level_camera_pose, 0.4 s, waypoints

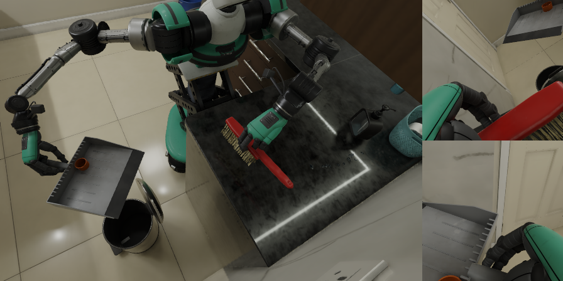R -426 729 296, 55 82 -13, -19 -3 -98, 16, tips 15 30 124, 23 61 126, 7 61 125, -10 43 56, -22 42 50. L 179 574 333, -4 100 -5, 80 6 60, 30, tips 15 -23 124, 23 -68 125, 6 -68 125, -10 -43 56, -22 -42 51. Camera 1573, 9 86 50, 99 -11 0
R394682324555582487481497402016t500500500i500500500m500500500r500500500l500500500 L545643333496600495580506560030t500500500i500500500m500500500r500500500l500500500

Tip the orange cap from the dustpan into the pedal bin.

R372694327550584478464497407002t503527489i498486495m499487494 L545643333496600496580506560015t502470490i498514496m499515494l501501501
